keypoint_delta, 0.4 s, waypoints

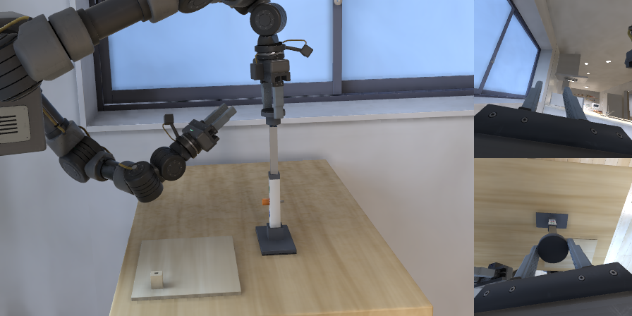R 73 299 1601, 3 100 -2, 34 -3 -94, 54. L -37 333 1819, 74 -58 34, 42 -1 -91, 41. Base. Camera 1367, -1 25 97, 100 3 0

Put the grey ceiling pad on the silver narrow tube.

R500501500516501514485500483 L500500500 B500500500
